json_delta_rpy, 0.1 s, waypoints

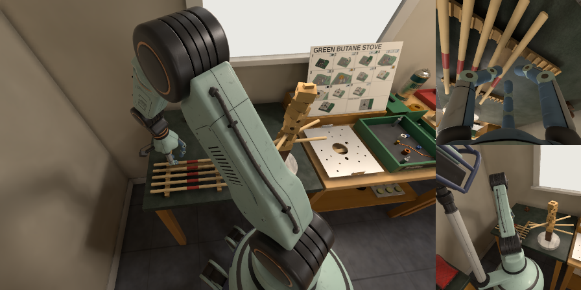R 428 -92 53, -12 -12 -99, 70 -72 0, 25, tips 0 -20 146, 18 11 147, -18 10 147. Base. Head -52 51. Camera 22 150 682, 39 -49 -78, -79 -62 0

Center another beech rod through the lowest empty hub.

{"arm": {"position": {"x": 0.0, "y": 0.0, "z": -15.0}, "thumb": {"thumb_x": 0.0, "thumb_y": -0.5, "thumb_z": -0.2}, "index": {"index_x": -0.1, "index_y": 0.0, "index_z": 0.0}, "middle": {"middle_x": 0.1, "middle_y": -0.1, "middle_z": 0.0}}, "base": {"forward": 0.2, "left": 0.2, "turn_left": 0.0}, "head": {"pan": 0.4, "tilt": 0.0}}
